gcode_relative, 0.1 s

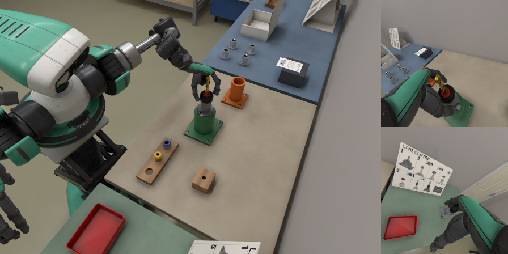R 414 -294 1234, 0 0 -100, 93 -36 0, 96, tips 15 -12 123, 21 106 124, 4 106 125, -13 107 122, -28 104 102. L 460 327 1077, 33 -17 -93, -46 -89 0, 60, tips 15 -9 125, 24 -84 125, 6 -84 125, -10 -40 66, -22 -39 59. Base. Camera 796 -253 1708, -36 52 -78, 81 59 1

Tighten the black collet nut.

T2 G91 G1 X0.1 Y0.2 Z-0.9 A0.0 B0.0 C0.0 S60.3
